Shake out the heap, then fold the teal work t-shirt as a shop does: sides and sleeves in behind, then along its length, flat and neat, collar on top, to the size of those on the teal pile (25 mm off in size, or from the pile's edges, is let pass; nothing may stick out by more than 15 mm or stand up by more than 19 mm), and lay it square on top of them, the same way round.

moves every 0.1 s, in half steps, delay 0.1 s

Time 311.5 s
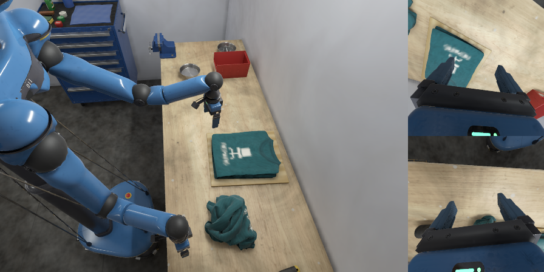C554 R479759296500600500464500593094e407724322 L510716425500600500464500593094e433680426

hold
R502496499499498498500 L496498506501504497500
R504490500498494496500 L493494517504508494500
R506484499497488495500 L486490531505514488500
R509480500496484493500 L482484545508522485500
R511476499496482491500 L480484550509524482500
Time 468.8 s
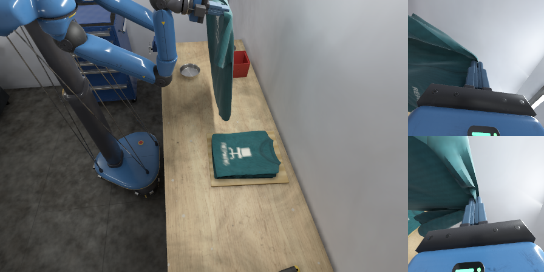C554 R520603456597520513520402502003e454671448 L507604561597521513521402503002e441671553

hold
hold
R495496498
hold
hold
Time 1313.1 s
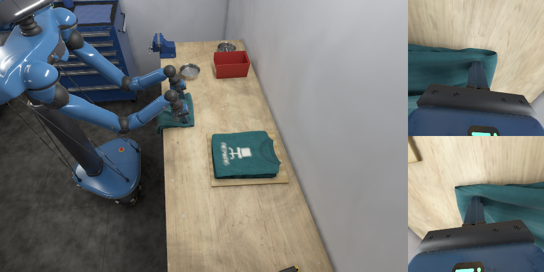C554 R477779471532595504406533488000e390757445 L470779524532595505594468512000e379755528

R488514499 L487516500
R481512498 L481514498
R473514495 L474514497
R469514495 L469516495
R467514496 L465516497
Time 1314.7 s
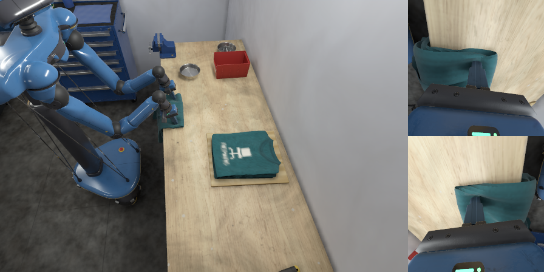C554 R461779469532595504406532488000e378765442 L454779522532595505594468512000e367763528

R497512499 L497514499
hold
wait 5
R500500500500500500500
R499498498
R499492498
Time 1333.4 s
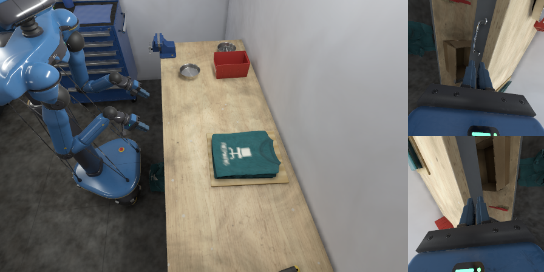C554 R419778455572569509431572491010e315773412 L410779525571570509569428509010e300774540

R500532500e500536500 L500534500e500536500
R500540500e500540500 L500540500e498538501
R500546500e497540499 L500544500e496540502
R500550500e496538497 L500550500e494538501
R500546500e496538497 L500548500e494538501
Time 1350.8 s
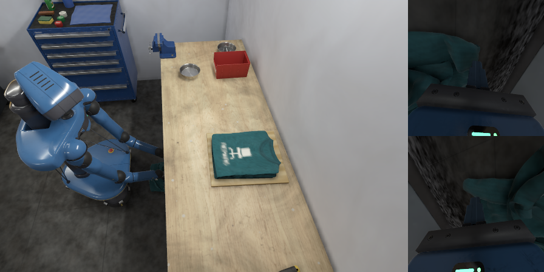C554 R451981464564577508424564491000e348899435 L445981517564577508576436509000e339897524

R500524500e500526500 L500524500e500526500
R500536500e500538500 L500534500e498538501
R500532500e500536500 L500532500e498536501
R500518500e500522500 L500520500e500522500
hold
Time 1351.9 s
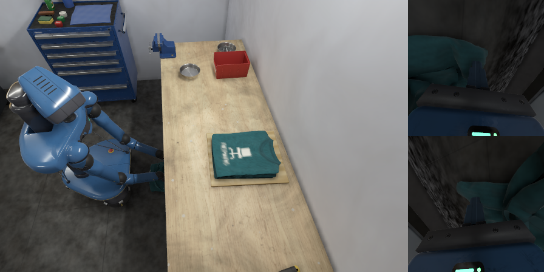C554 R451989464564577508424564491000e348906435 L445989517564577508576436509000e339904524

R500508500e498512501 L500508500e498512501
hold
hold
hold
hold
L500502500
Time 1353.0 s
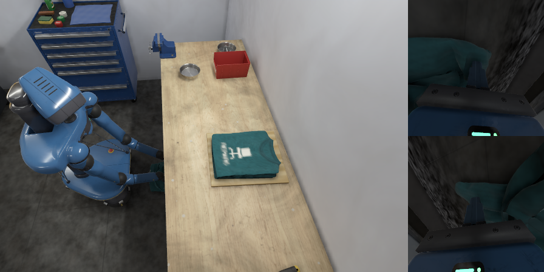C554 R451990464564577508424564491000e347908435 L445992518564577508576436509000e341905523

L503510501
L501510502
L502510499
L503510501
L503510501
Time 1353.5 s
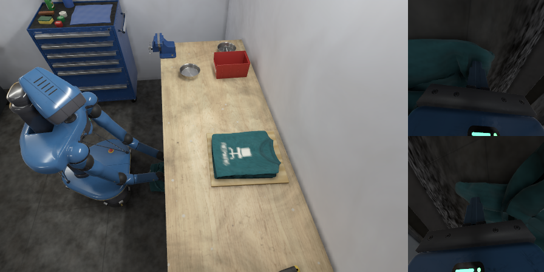C554 R451990464564577508424564491000e347908435 L446995518564577508576436509000e345903523

L501512502
L502510499
hold
hold
L500502500
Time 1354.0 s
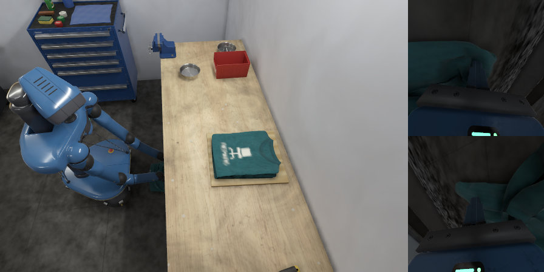C554 R451990464564577508424564491000e347908435 L446997518564577508576436509000e349900522

hold
hold
hold
R500500500
R500504500
R503508501
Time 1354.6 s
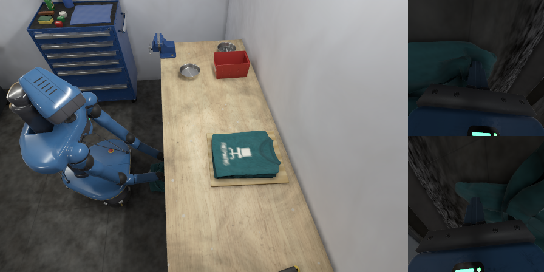C554 R451990464564577508424564491000e347908435 L446998518564577508576436509000e350899522

R503512501
R502510499
R500510500
R501510502
R503510501
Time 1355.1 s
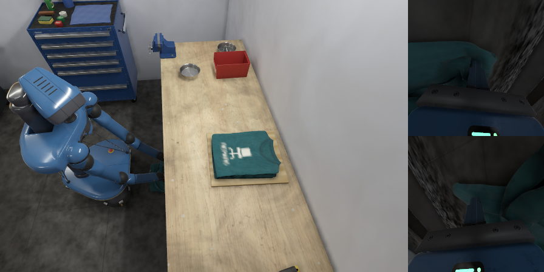C554 R452993464564577508424564491000e350907436 L446998518564577508576436509000e350899522

R503510501
R502512499
R503510501
R502510499
R500510500
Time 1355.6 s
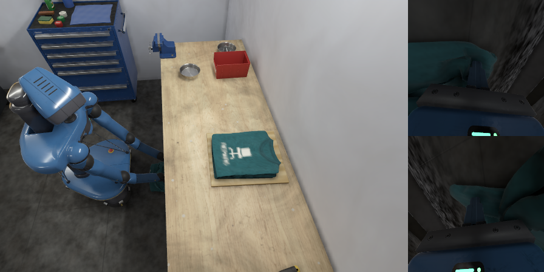C554 R453996464564577508424564491000e354905437 L446998518564577508576436509000e350899522

R500508500
hold
hold
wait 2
L500504500
L500506500
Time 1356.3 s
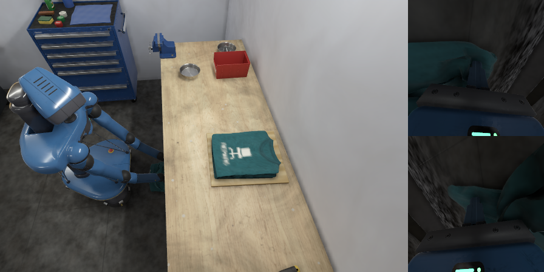C554 R453998464564577508424564491000e355904438 L446998518564577508576436509000e350899522

L500508500
L500500500
hold
hold
hold
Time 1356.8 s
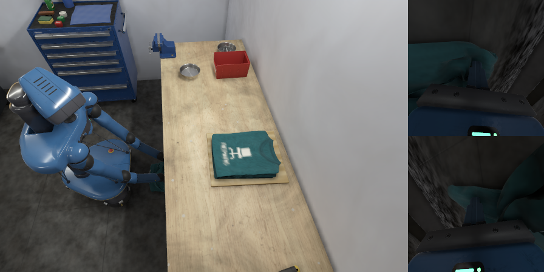C554 R453998464564577508424564491000e355904438 L446998518564577508576436509000e351899522

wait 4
R500502500
R500506500
R500506500
R500508500
R500508500
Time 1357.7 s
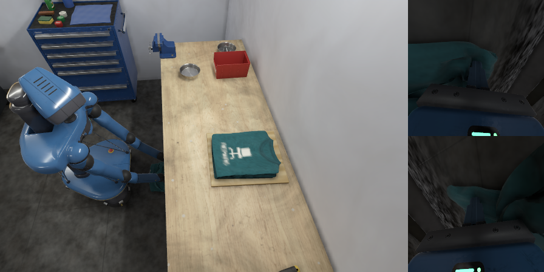C554 R453998464564577508424564491000e357903438 L446998518564577508576436509000e351899522

R497508499
R499500498
hold
R500502500 L500500500
hold
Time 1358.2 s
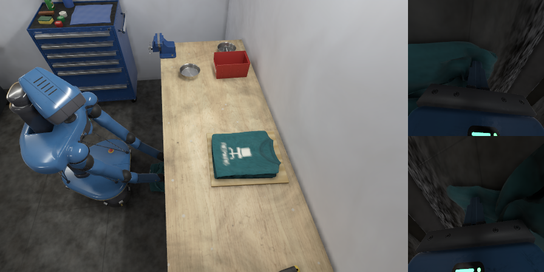C554 R453999464564576508424564491000e357903438 L446998518564577508576436509000e351899522

hold
hold
R496502500 L497502499
R493504499 L496504500
L496504500
L496504500
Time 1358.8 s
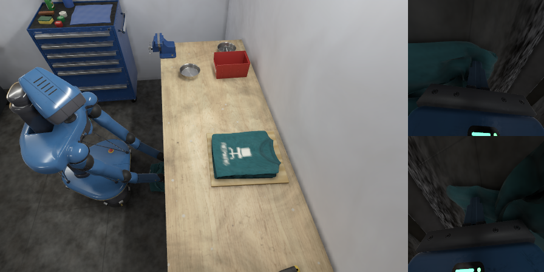C554 R452999464564576508424565491000e356904438 L446998518564576508576436509000e350899522

hold
hold
B499500500
B490500500
B475500500
B461500499
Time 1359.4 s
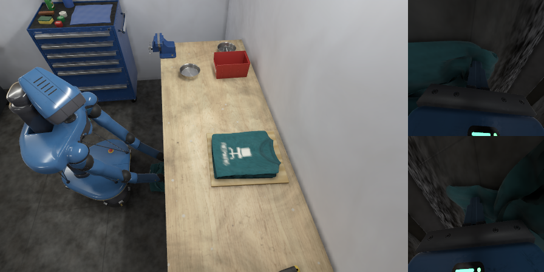C554 R451999464564576508424565491000e355904438 L445998517564576508576436509000e349899522

B456500499
B461500500
B474500500
hold
R497504499
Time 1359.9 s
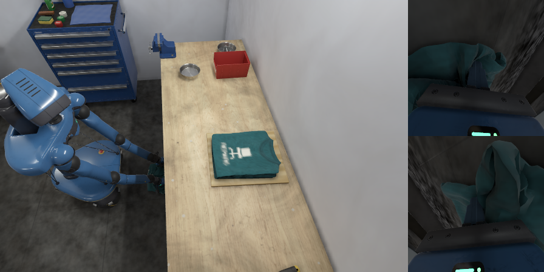C554 R431998461564576508424565491000e335904435 L425998514564576508576435509000e329899519

hold
hold
hold
hold
R500500500
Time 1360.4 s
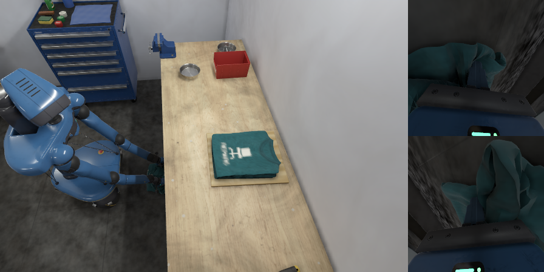C554 R431999461564576508424565491000e335904434 L425998514564577508576436509000e329899519

hold
hold
R500490500 L500488500
R500474500 L498472501
R503452501 L500454500
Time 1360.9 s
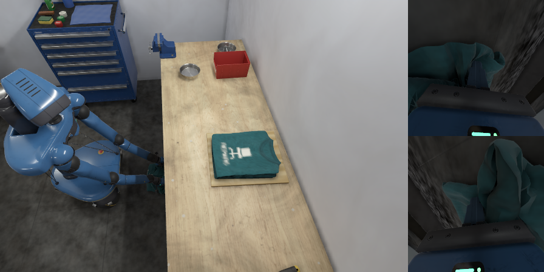C554 R431996461564577508424564491000e332906433 L424996514564577508576436509000e324902520

R504434503 L502436499
R507428505499500503500 L506428499498500501500
R513428509 L513430498499500503500
R523430515499500503500 L523432498
R528434517 L532432498499498503500
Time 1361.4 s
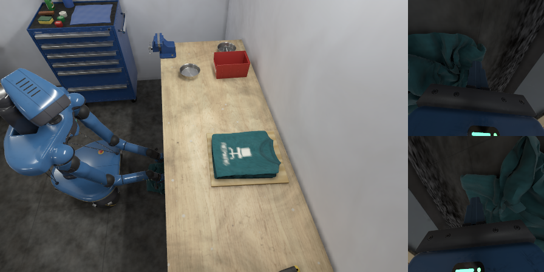C554 R433979462562578508423563491000e325908431 L426979514563578507577437509000e315907521

R529442519501500502500 L532442498
R523458515 L526458498501500502500
R513476509499500503500 L515476499
R506490504
hold
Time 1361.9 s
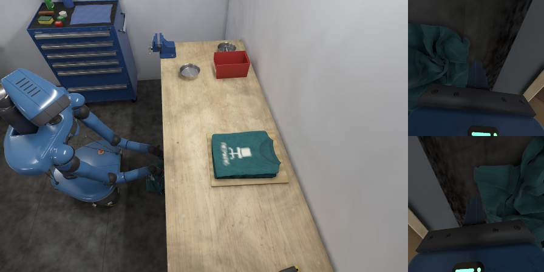C554 R439967466561579508422561490000e330906433 L433967513561579508578438510000e319905521

hold
L500500500
hold
R499502498
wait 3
R500492500e497494499 L500492500e503492501
R500478500e497480499 L500478500e503478501
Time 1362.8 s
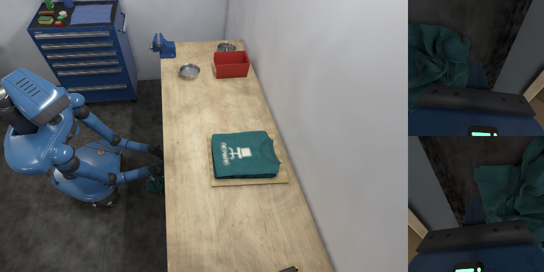C554 R439968466561579507421561490000e330906433 L433968513561579508578438510000e319905521

R500462500e497466499 L500462500e502464499
R500454500e497460499 L500454500e500458500
R500456500e499460498 L500456500e500458500
R500466500e500460500 L500466500e503458501
R500482500e500474500 L500482500e503474501
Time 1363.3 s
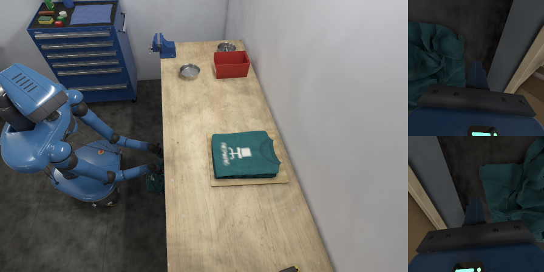C554 R439958466561579507422561490000e330898433 L433958513561579508578438510000e319896521

hold
R500500500
hold
hold
R497504499504504500500 L497502499495496503500
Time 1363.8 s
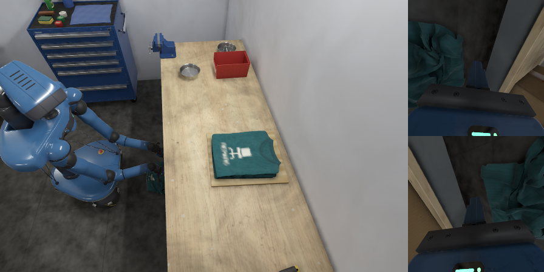C554 R439956466561579507421561490000e330894433 L433956513561579508578438510000e320893521

R495508498512510501510 L494508496490490503510
R492514497517516503507 L492512493485486501507
R492516497521522503508 L488518488480482501508
R489518496522524505500 L486518489479480502500
R489518496522522505509 L488518488477480502505
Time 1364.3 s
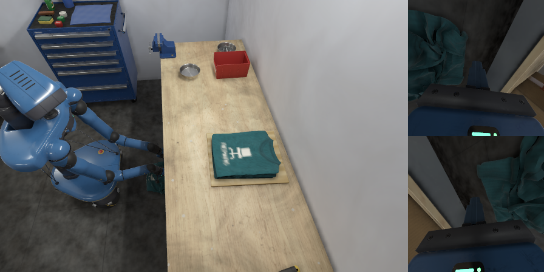C554 R437959466560579510420560507000e329895432 L431958512560580505577441525004e319893521

R490518498522522505500 L488518490477480502500
R489518496522524505506 L488518490479480502508
R489518496524524504500 L488518488479480502500
R489518496524522504500 L488518488479480502500
R491518495522522505500 L488518490479480502500
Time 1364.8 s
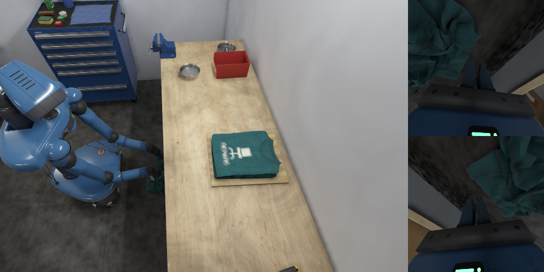C554 R434965465560579514423550540011e326896431 L427964508558582499570452553012e317894521

R491518495522522505504 L488518490479480502505
R490518498522524505500 L488518488477480502500
R489518496522524505503 L488518488477482502500
R489518496524522504500 L488518490479482502500
R489518496524522504500 L487518491479480503505
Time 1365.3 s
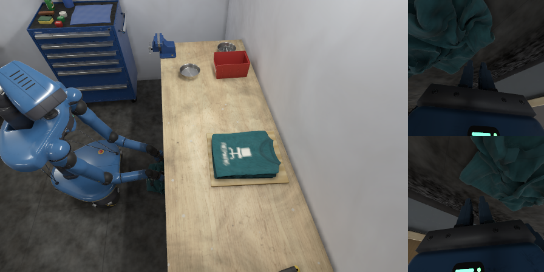C554 R432969464560578518432537563018e325897430 L424969506557582493559465572017e316894521

R492518497521522503500 L488518488479480503500
R491518495521522503504 L489516487479480502500
R489518496522524505500 L488516490479480502500
R489518496522524505503 L488518490479480502505
R490518498522522505500 L488518490477480502500
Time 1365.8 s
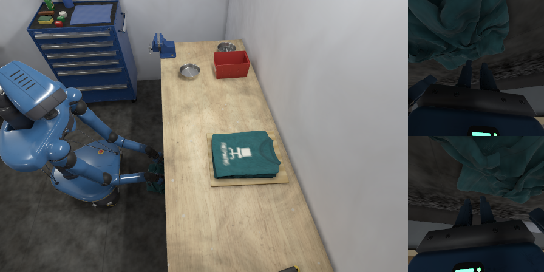C554 R429975463561576522449517585025e323897428 L421975503557581487543485589027e315895521

R491518495522522505500 L488516490479482502500
R494514496520518504500 L491514491483484502500
R495508498514512502500 L494510492487488502500
R497504499 L496504497
R499502498500502500500
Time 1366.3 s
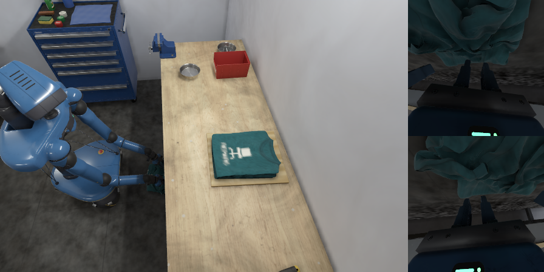C554 R427979462563574525463500593025e322898428 L419978500558579482530500596027e314895521

hold
R500498500500500500500
hold
hold
B505500500
B515500500
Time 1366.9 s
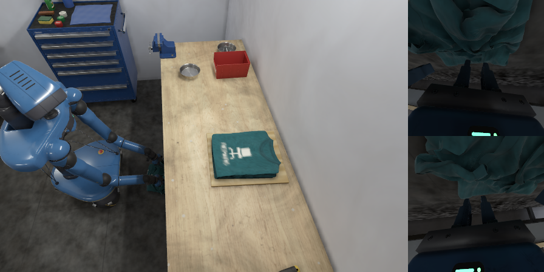C554 R427979462563574524464500593025e322898428 L418978500558579482529500596027e314895522

B525500500
B531500500
B534500500
B534500500
B530500500
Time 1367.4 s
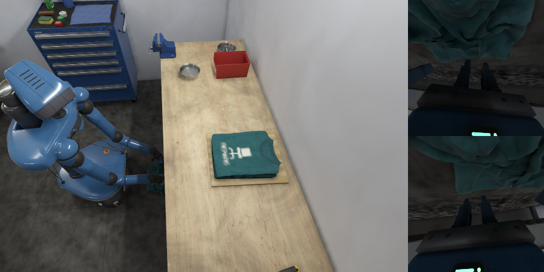C554 R440979464563574524464500593025e335898430 L432978502558579482529500596027e327895523

B523500500
B515500500
hold
hold
hold
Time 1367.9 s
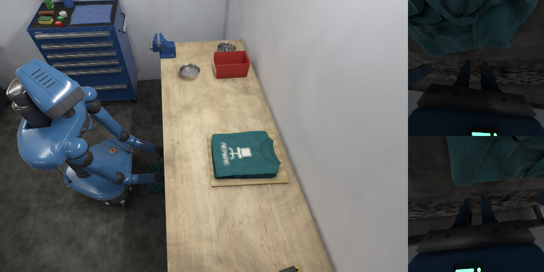C554 R451979465563574524464500593025e346898431 L443979504558579482529500596027e338895525

hold
hold
hold
hold
R500506500e500506500 L500506500e500506500
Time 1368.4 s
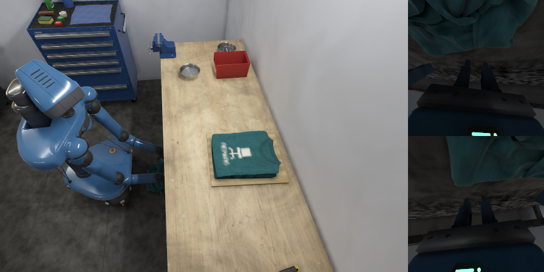C554 R451979465563574524464500593025e346898431 L442978504558579482529500596027e338895525

R500520500e500522500 L500520500e500522500
R500534500e500536500 L500534500e500536500
R500536500e500538500 L500536500e498538501
R500526500e500530500 L500526500e498530501
R500512500e500514500 L500512500e500514500
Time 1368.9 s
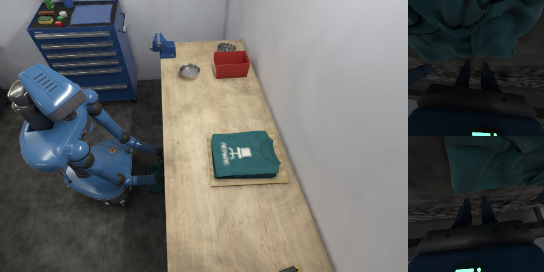C554 R451986465563574524464500593025e346904431 L442986504558579482529500596027e338902525

L500502500
hold
hold
hold
R503500501500500500503 L502502499500500500503
R504504500 L502506499
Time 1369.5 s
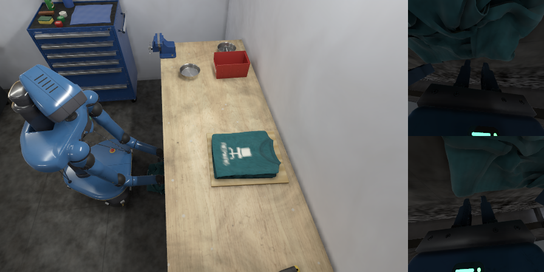C554 R451987465563574524464500593025e346906431 L442986504558579482529500596027e338903525

R506508499501502497500 L502508499
R506508499501502497505 L504508500
R509506500501502497500 L506506499499500498500
R512504501501502497500 L506504499
R510502502501502497500 L504506498
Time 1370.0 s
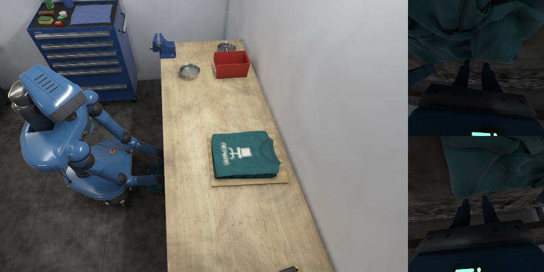C554 R453989465565573524465500594030e349905432 L443989504559579482529500596030e340902525

R510502502501502497500 L504504498
R512504501501502497500 L505502497
R512502501501502497503 L505504497
R509502500501502497500 L506502499499500498500
R512500501501502497500 L504502500
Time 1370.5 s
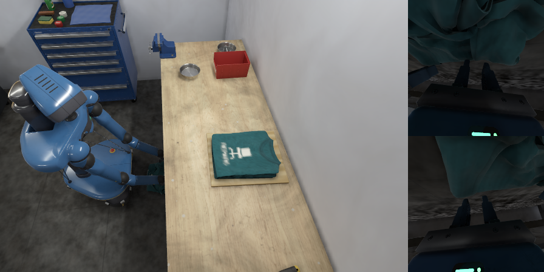C554 R456990466567571523467500594030e353903433 L445990503559579482529500596030e343901524

R512500503 L504500498
R512500501500502500500 L505500497
R511502499500504500500
R512500501501502497500 L504500500
R510500502501502497500 L504500498499500498503
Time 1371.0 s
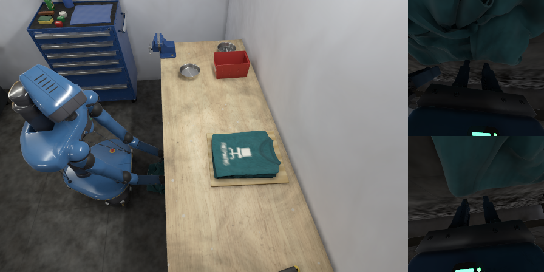C554 R459990466568570522469500595033e358901435 L446990503559578482529500596030e345900524

R512500501 L505500497499500498503
R514500502 L505502497500500500503
R512500501501502497500 L505500497500500500503
R507498501 L504498498500500500503
hold
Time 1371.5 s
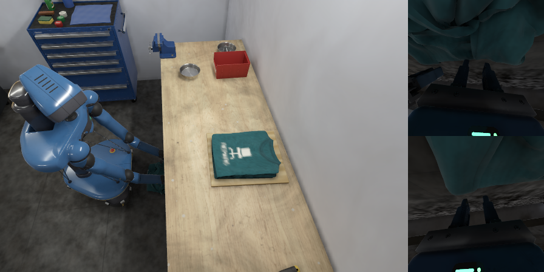C554 R462990466570568522471500596033e363898437 L447990502560578481529500596033e348898523

hold
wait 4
R500500500 L500502500
R500510500e500512500 L500512500e497514499
R502522499e499526498 L500522500e496528500
R500528500e497530499 L498528501e496532500
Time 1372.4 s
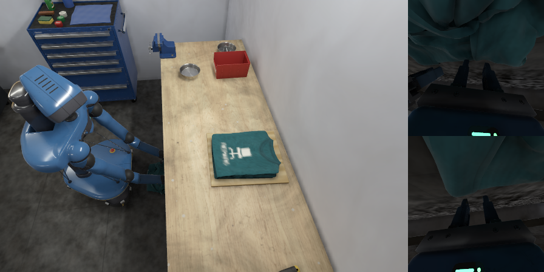C554 R462992466570568522471500596033e363899437 L448992502560578481529500596033e348899523

R500518500e498520501 L500518500e497520499
L500504500502500499497
hold
L500500500500500500500
L500500500500500500509
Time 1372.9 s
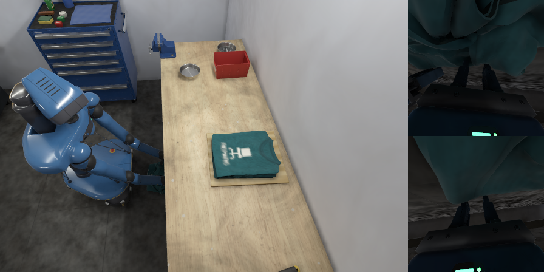C554 R462995466570568522471500596033e363903436 L447995502560578482529500596033e347904523

hold
L500500500
hold
hold
hold
R499502498 L500502500
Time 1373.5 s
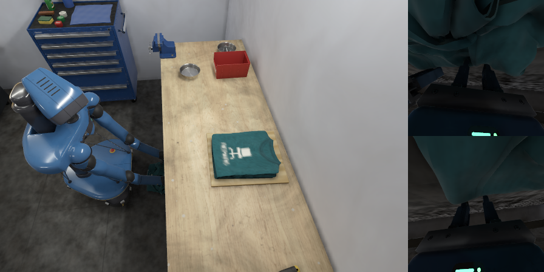C554 R462995466570568521471500596033e363903436 L447995502560578482529500596032e347904523

R497504499 L498504501
R495506498 L496506500
R495506498 L496506500498500501500
R496508497 L496506500
R497506499 L498506501
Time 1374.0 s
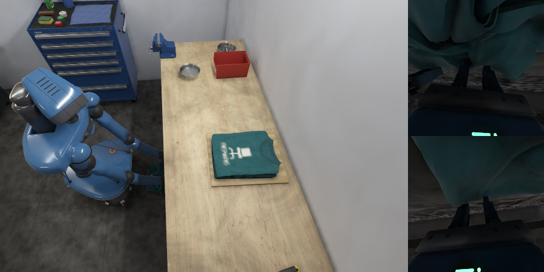C554 R461997466570568522471500596033e363903436 L447996502560578481529500596032e348904523

R497504499 L498504501
hold
hold
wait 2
R498500501501500502492 L499500498500500500493
R499500503501500502490 L498500496500500500490
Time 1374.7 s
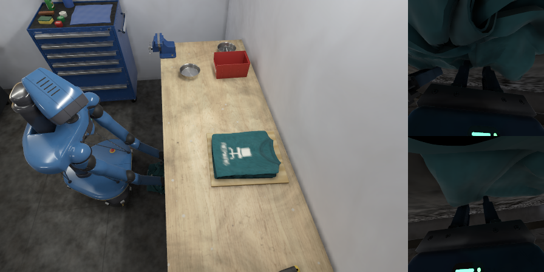C554 R461997466570568521471500596033e365902437 L447997502560578481529500596032e348903523

R499500503500500500490 L498500496500500500490
R498500505 L498500496
R498500505500500500490 L500500496500500500490
R499500503500500500490 L500500496500500500490
R499500503500500500490 L499500498500500500490
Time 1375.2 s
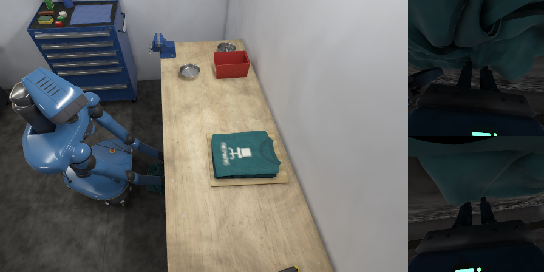C554 R461997467570568522471500596023e364902437 L446997501560578481529500596022e348903523

hold
R500500500500500500492 L500500500500500500493
R500500500500500500494 L500498500500500500494
R500500500500500500494 L500498500500500500494
R500500500500500500494 L500500500500500500494
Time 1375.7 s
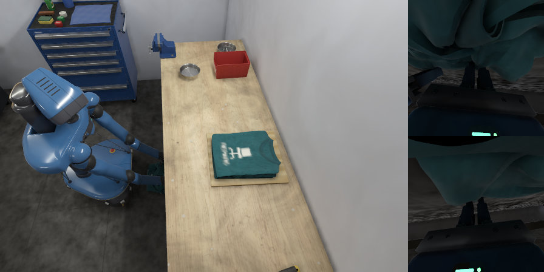C554 R461998467570568522471500596013e364902437 L446997501560578481529500596007e348904523

hold
R500500500500500500495
hold
L500500500500500500490
hold
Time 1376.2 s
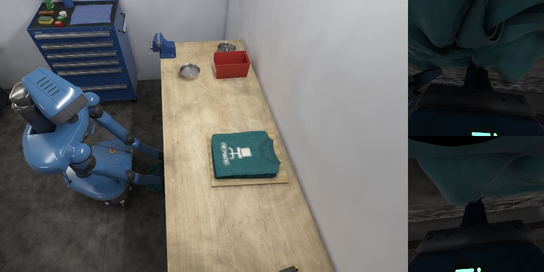C554 R461998467570568522470500596003e365902437 L446997501560578481529500596006e348903523

hold
hold
hold
hold
hold
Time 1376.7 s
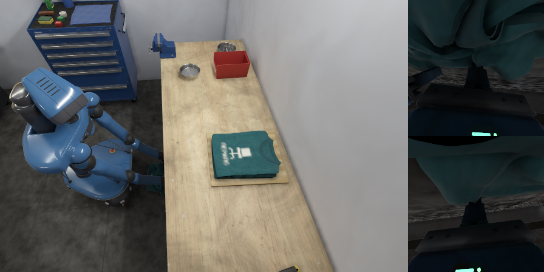C554 R461998467570568522471500596003e365902437 L446997501560578482529500596003e348903523

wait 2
R500494500e497496499 L500496500e500496500
R500482500e497484499 L500484500e500484500
R500470500e500470500 L500470500e500470500
R500466500e503464501 L500466500e500466500
R500476500e503474501 L500476500e502474499
Re501490502 Le500490500
